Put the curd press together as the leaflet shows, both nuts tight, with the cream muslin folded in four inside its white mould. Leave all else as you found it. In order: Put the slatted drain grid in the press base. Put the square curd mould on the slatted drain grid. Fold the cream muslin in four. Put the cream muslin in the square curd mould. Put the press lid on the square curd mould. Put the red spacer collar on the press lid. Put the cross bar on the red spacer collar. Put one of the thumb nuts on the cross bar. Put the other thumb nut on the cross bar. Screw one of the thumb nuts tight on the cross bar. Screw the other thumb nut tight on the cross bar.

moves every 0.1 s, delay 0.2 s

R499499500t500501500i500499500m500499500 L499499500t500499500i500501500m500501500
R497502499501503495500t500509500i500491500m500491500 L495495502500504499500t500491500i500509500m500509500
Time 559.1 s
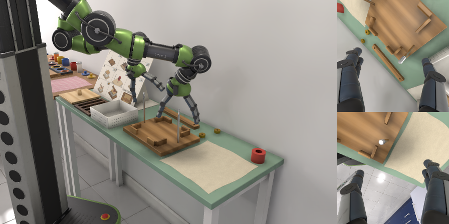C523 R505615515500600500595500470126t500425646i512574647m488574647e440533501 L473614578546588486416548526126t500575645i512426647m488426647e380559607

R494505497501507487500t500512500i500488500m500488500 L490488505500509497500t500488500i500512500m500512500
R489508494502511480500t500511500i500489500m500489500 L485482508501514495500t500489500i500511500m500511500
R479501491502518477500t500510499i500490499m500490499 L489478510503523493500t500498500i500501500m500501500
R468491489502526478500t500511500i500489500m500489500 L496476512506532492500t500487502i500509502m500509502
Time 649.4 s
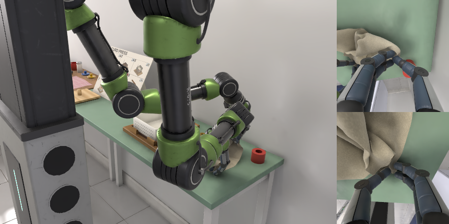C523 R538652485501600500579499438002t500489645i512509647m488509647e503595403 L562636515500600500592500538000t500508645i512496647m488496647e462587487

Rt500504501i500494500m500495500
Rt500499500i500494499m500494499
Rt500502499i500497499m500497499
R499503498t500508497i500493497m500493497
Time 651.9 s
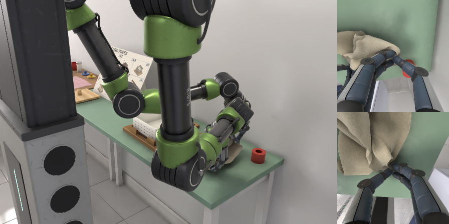C523 R536646483501600499579499438000t500492645i512505647m488506647e500595400 L562636515500600500592500538000t500508645i512496647m488496647e462588487

R494493495
hold
hold
hold
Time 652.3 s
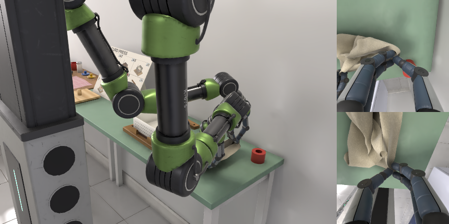C523 R533642480501600499579499438000t500492645i512505647m488506647e499595398 L562636515500600500592500538000t500508645i512496647m488496647e462587487

hold
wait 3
R496488498500502500500 L500490496
R493475496500504500500 L500480493
R489461493501507500500 L500468488500499500500
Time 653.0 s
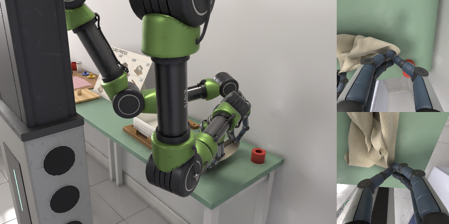C523 R533642480501600499579499438000t500492645i512505647m488506647e499595398 L562636515500600500592500538000t500508645i512496647m488496647e462587487

R487452491501508501500 L500461485
R487447488500509501500 L501456483500498500500
R489445487500509501500 L504453482
R493444485500510500500 L507452481
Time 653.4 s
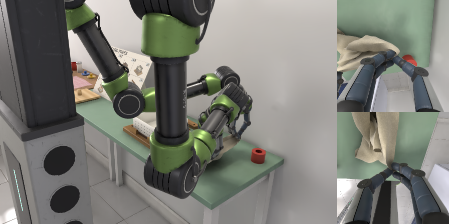C523 R530630478500600500574500433000t500492645i512505647m488506647e497595395 L562627512500600501592500539000t500508645i512496647m488496647e463587486

R497445483500510500500 L510451479
R502445481500509500500 L512450478
R507447478501509500500 L514450477
R511448476504508498500 L517450477
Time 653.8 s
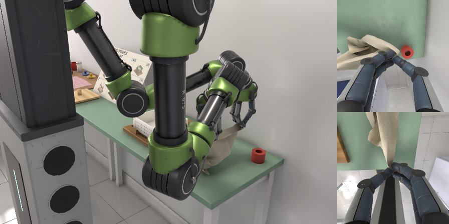C523 R528610473500600500566500425000t500492645i512505647m488506647e498595395 L565610505500600501592499540000t500508645i512496647m488496647e469584485

R514451474508508496500 L519451477499499500500
R513456476509507495500 L518455479
R512464479509506495500 L515462482
R507476486 L510475488500500500500
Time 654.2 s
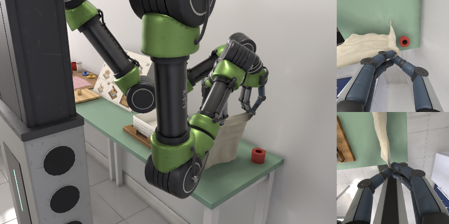C523 R532596466503600506560503420000t500492645i512505647m488505647e499595396 L570596499500600500591500540000t500508645i512496647m488496647e478579483

R503487492503502498500
hold
L499498500
hold
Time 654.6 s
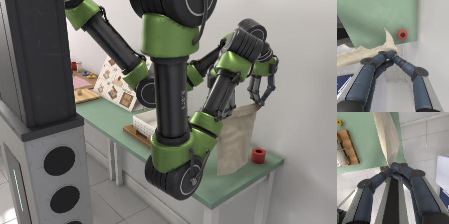C523 R535588462507599513556507418000t500492645i512505647m488505647e499595396 L574589495500600500591500541000t500508645i512496647m488496647e483576482

hold
hold
hold
hold
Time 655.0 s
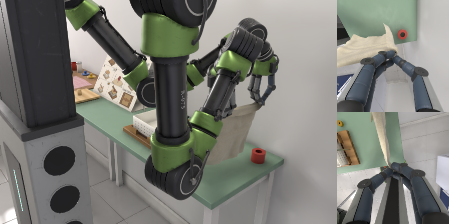C523 R535588462507599512556507418000t500492645i512505647m488505647e499595396 L574589495500600500591500541000t500508645i512496647m488496647e483576482

hold
hold
hold
hold
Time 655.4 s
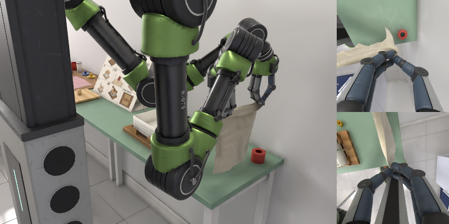C523 R535588462507599512556507418000t500492645i512505647m488505647e499595396 L574589495500600500591500541000t500508645i512496647m488496647e483576482

hold
hold
hold
hold
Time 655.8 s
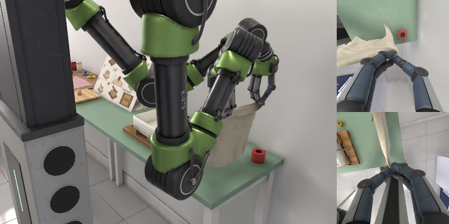C523 R535588462507599512556507418000t500492645i512505647m488505647e499595396 L574589495500600500591500541000t500508645i512496647m488496647e483576482

hold
R505498504502498498500 L494498512500499500500
R511497507505495496500 L488496524500498500500
R519496512507493494500 L482495539500497500500
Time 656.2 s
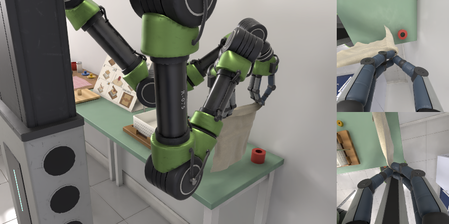C523 R535588462507599512556507418000t500492645i512505647m488505647e499595396 L574589495500600500591500541000t500508645i512496647m488496647e483576482

R524495515508491492500 L478494548500496500500
R528495519508490490500 L474494552500495500500
R532495522507490489500 L472494553500494500500
R535495526506490489500 L469494552500493500500
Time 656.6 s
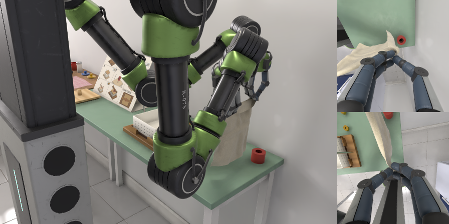C523 R541587466512597520563508423000t500492645i512505647m488505647e502595399 L569587506500600500590500544000t500508645i512496647m488496647e480577488

R538495530505490490500 L468494550501492500500
R540495532504490491500 L467496545501492501500
R540496534503490491500 L468497539500491501500
R538497534502491492500 L469497532500492500500
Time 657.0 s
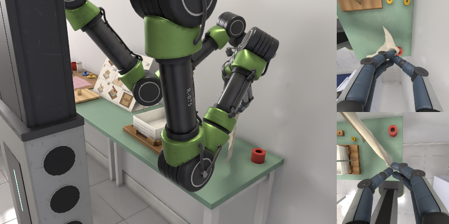C523 R554586476520594529573505432000t500492645i512505647m488505647e509594405 L558585525500600500586500551000t500508645i512496647m488496647e475579494

R535498534501491493500 L470498526500492500500
R532498534499492495500 L471499520501493500500
R529499533497492497500 L472499516501493500500
R527499531496493498500 L474500512500494500500
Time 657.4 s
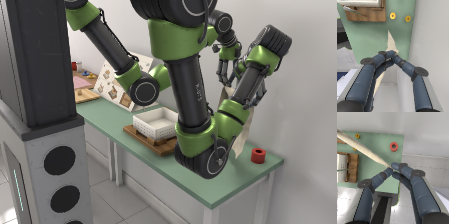C523 R565585485524592532579501439000t500492645i512505648m488504647e518590414 L550585533500600500581500558000t500508645i512496647m488496647e471581497

R523499527496493499500 L477500510500494501500
R516499519 L485500507
L491500503
hold
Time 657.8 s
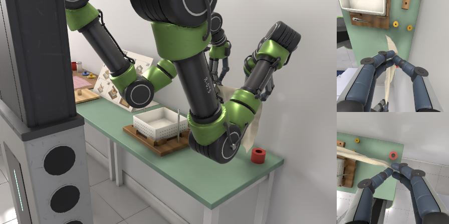C523 R574585495523593530584497445000t500492645i512505648m488504647e527585423 L542585538500600500577500563000t500508645i512496647m488496647e467583498

hold
hold
hold
Lt500487494
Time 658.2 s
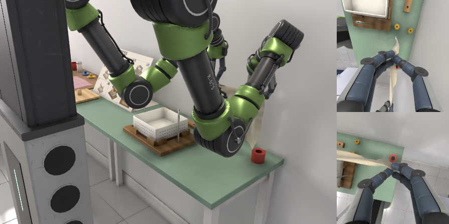C523 R575585497523593530585496447000t500492645i512505648m488504647e527585423 L541585538500600500577500564000t500508645i512496647m488496647e467583498

hold
hold
L499499500
hold
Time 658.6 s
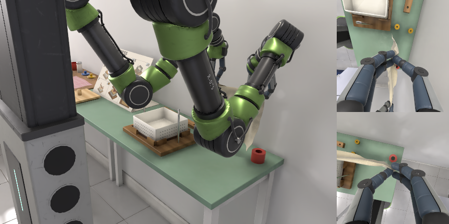C523 R575585497523593530585496447000t500492645i512505648m488504647e527585423 L541585538500600500577500564000t500508645i512496647m488496647e467583498

hold
hold
hold
hold
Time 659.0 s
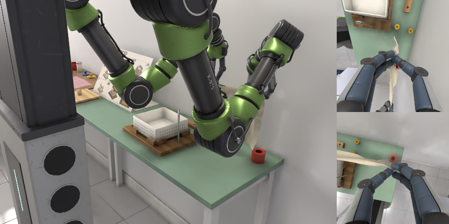C523 R575585497523593530585496447000t500492645i512505648m488504647e527585423 L541585538500600500577500564000t500508645i512496647m488496647e467583498

hold
hold
R498510497498500501500 L498511498
R497522495497501502500 L496523496
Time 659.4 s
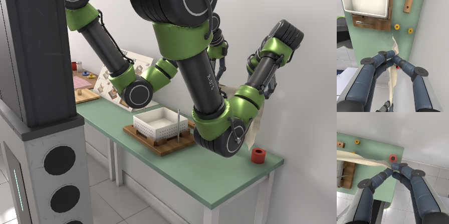C523 R575585497523593530585496447000t500492645i512505648m488504647e527585423 L541585538500600500577500564000t500508645i512496647m488496647e467583498

R492534491495501504500 L491535492
R487540486495501505500 L486541489500501499500
R480543481494500505500 L479544483
R473544476493500506500 L473545478500502499500
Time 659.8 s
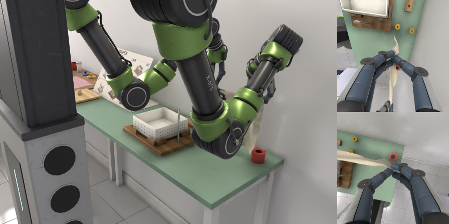C523 R574592496520594527584497446000t500492645i512505648m488504647e525587421 L540592537499600500576500564000t500508645i512496647m488496647e461587495

R469544473492500506500 L468544474
R467544471492500507500 L465544472500503500500
R466543470491500507500 L464544471500503500500
R466543470490500507500 L464544471500504500500
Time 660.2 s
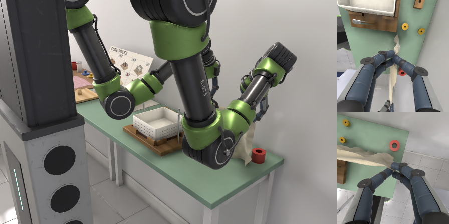C523 R566606489514597519585498447000t500492645i512505648m488504647e517591414 L532606530500600500578500563000t500508645i512496647m488496647e446592487

R465543470489500508500 L464544471500504500500
R465543470489501508500 L464543471500504500500
R466542471490501507500 L465542471500504500500
R467539471492501506500 L465539472501504500500
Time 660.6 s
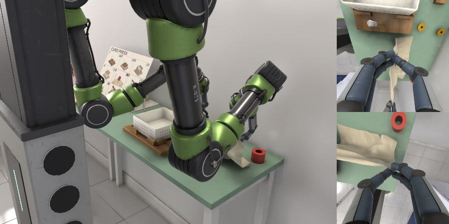C523 R554622479505600508585499447000t500492645i512505648m488504647e509594407 L520622520500600500580500560000t500508645i512496647m488496647e430595480

R468536472 L467536473501505500500
R469532473497500502500 L468533475
R471529474 L470529476500504500500
R472526475 L471526477500504500500
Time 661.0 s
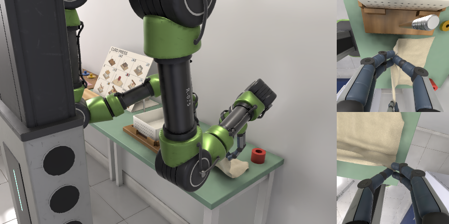C523 R544634470500600501585500447000t500492645i512505648m488504646e501595399 L509633512501600501583499556000t500508645i512496647m488496647e414595474

R473524475 L471524478500504500500
R474522476 L472523478500504501500
R475520477 L474521480500504501500
R478518480 L477519482
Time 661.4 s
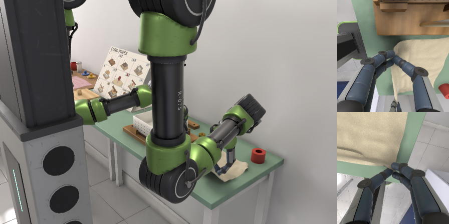C523 R536642463500600500585500447000t500492645i512505648m488504646e493595390 L501641505501600500585499553000t500508645i512496647m488497647e403592472

R485512486 L484513488500502500500
hold
R497502496 L496503497500501500500
L498501499
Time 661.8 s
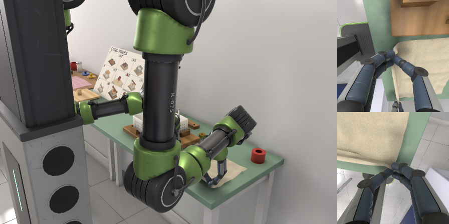C523 R530646458500600500585500447000t500492645i512505648m488504646e488595384 L495646500500600500586500551000t500508645i512496647m488497647e396590471

hold
hold
R500498498t500511494i500491495m500493496 L499499500t500490495i500508496m500508496
R499496498t500498498i500504498m500506499 L499497500t500503499i500495499m500495499
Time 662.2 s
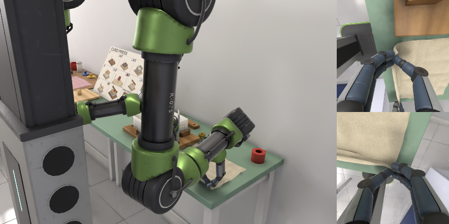C523 R530647458500600500585500447000t500492645i512505648m488504646e488594384 L495646500500600500587500550000t500508645i512496647m488497647e396590471

R499491498t500483500i500519499m500520500 L498492499t500517500i500480499m500484499
R497486497t500478501i500523500m500524501 L497486498t500522501i500477500m500475500
R496478496t500481501i500521501m500520501 L496478496t500519501i500480500m500477500
R494474495i500511500 L495474495m500486500
R495478496m500504500 L496479496t500503500
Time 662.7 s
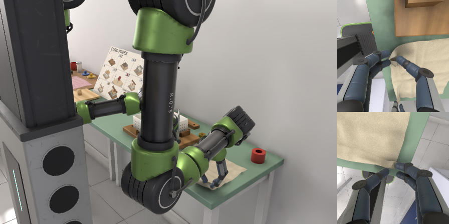C523 R530644458500600500585500447029t500476646i512522647m488522647e488594384 L494644500500600500587500550028t500524646i512478647m488480647e395590471

Rt500499500 L497487497m500499500
hold
hold
hold
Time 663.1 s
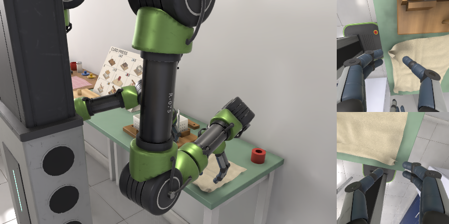C523 R528638457500600500585500447042t500470645i512529647m488529647e487594383 L493638499500600500587500550042t500530646i512471646m488471646e394590471

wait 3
R500500499 L500500499
hold
hold
R500500500
L500500500
hold
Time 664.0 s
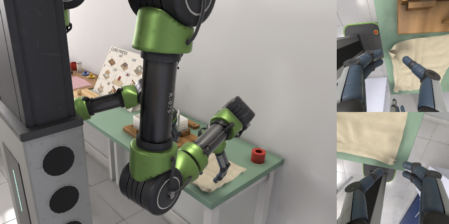C523 R529638457500600500585500447042t500470645i512529647m488529647e487594383 L493638498500600500587500550042t500530646i512471646m488471646e394590471

hold
L510502494500499500500
L521504489500497500500
L534507482500495500500
L543510478499494500500
L548512475499494500500
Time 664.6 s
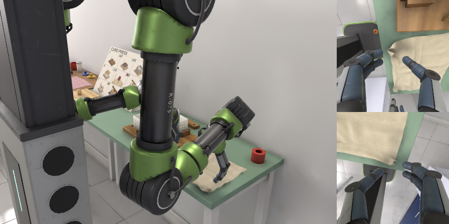C523 R528638457500600500585500447042t500470645i512529647m488529647e487594383 L497638497500600500586500551042t500530646i512471646m488471646e399591474

L548515475499494500500
L538520480499495500500
L526526486
R499499499 L513526492500498500500
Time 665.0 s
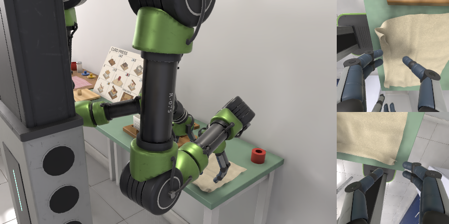C523 R529638457500600500585500447042t500470645i512529647m488529647e487594383 L512643489499600499582501557042t500530646i512471646m488471646e413595478

L505521496
L501513499
hold
hold
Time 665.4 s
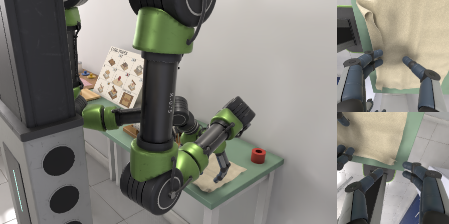C523 R529638457500600500585500447042t500470645i512529647m488529647e487594383 L517650487499600499581501559042t500530646i512471646m488471646e417595478

hold
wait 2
L499499499t500509500i500492500m500491500
L498500498t500517500i500483500m500483500
L496500497t500517500i500483500m500483500
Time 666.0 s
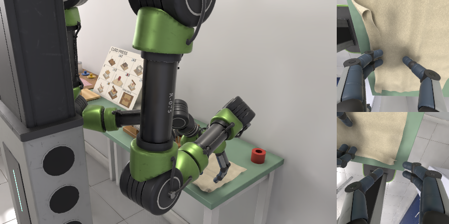C523 R529638457500600500585500447042t500470645i512529647m488529647e487594383 L517652487499600499581501559042t500530646i512471646m488471646e417595478

L496501496i500489500m500488500
L495500496m500492500
L496500497m500494500
L495500497
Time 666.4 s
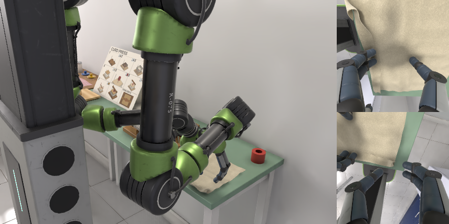C523 R529638457500600500585500447042t500470645i512529647m488529647e487594383 L516652486499600499581501559076t500547646i512454647m488455646e416595478

L496501497i500499500m500498500
L496501497m500501500
L496500496i500498500m500502500
L495500496m500503500
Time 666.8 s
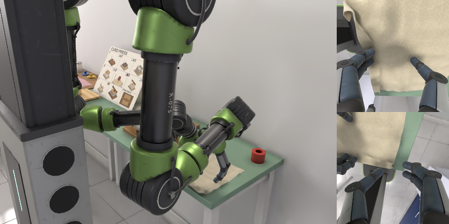C523 R529638457500600500585500447042t500470645i512529647m488529647e487594383 L515652485499600499581501559079t500548646i512454646m488450647e415595478

L495501496
L496501497
hold
hold
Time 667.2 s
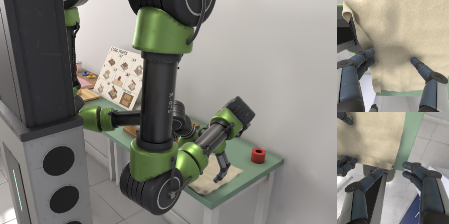C523 R529638457500600500585500447042t500470645i512529647m488529647e487594383 L514652484499600499581501559078t500549646i512453646m488453646e414595479

hold
Lt500499499
L499499499
L496495497
L493489495i500498500
L491479494t500501500i500499500
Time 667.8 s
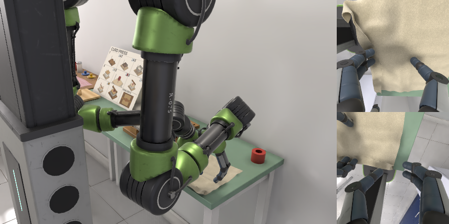C523 R529638457500600500585500447042t500470645i512529647m488529647e487594383 L513652484499600499581501559078t500548645i512453646m488453646e413595479

L492471494t500501501i500501500
L494468496i500501500m500499500
L496471497
L498480498
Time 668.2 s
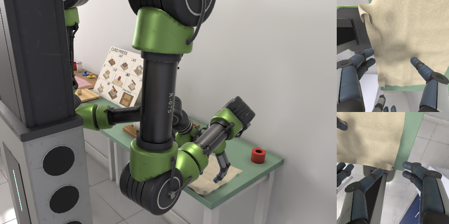C523 R529638457500600500585500447042t500470645i512529647m488529647e487594383 L511644482500600499581501559079t500549645i512452646m488453646e411594479

hold
hold
hold
L499499500
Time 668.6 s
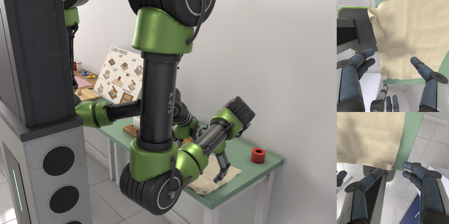C523 R529638457500600500585500447042t500470645i512529647m488529647e487594383 L511639482499600499581501559079t500549646i512453646m488453646e412594479

hold
L503500503t500508500i500491500m500491500
L509501508t500517500i500483500m500483500
L517503514500499500500t500518500i500482500m500482500
L523504519
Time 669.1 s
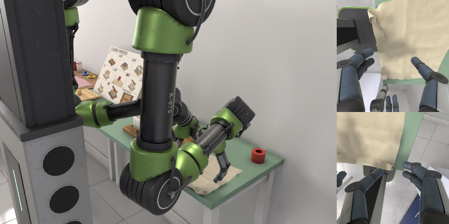C523 R529638457500600500585500447042t500470645i512529647m488529647e487594383 L511639483499600499581501559094t500556646i512445647m488445647e412594479

L527505522
L528505524500499499500
L528506524501498499500
L526508522
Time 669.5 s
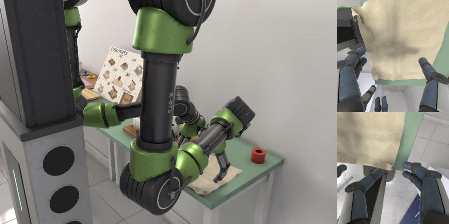C523 R529638457500600500585500447042t500470645i512529647m488529647e487594383 L521641490499600499580501560118t500568646i512434647m488433647e420595478

L521512518
L515517513
L509519508500499500500
L505519504
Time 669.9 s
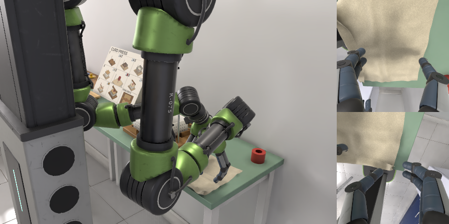C523 R529638457500600500585500447042t500470645i512529647m488529647e487594383 L527644496499600500579501561118t500568646i512433647m488433647e428595478

L502516502
L500514501
L499510500
hold
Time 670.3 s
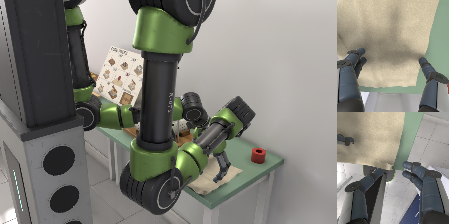C523 R529638457500600500585500447042t500470645i512529647m488529647e487594383 L529651497499600499579501562118t500568646i512433647m488433647e429595478

hold
hold
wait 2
L499500499
L498501499
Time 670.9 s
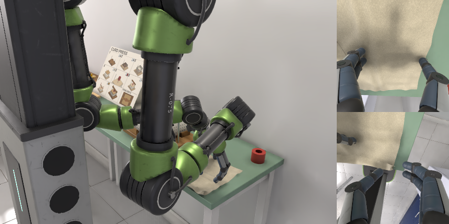C523 R529638457500600500585500447042t500470645i512529647m488529647e487594383 L528652497499600499579501562118t500568646i512433647m488433647e429595478

L496501497
L493501494
L489501491
L486501489t500499500
L485501488
